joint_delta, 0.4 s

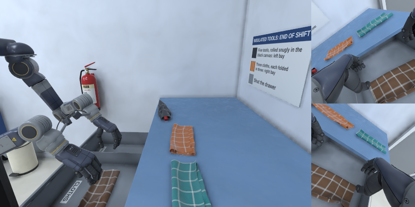R joints 1 17 -14 96 1 -75 16, 528 -113 871, 0 12 -99, 100 -1 0, 46, tips 15 16 125, 21 77 125, 4 77 126, -13 78 121, -27 80 110. L joints 26 27 -55 94 8 -75 35, 529 80 871, 0 -12 -99, -100 1 0, 46, tips 15 -16 124, 21 -77 125, 4 -77 125, -13 -78 121, -27 -79 109. Torso joints 612. Base. Camera 832 -571 1282, -11 95 -30, 99 10 -4

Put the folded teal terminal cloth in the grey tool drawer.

R500664517333541506478499t500500500i500500500m500499500r500499500l500499500 L402670553325597530514501t500500500i500500500m500500500r500500500l500500500 B500500500
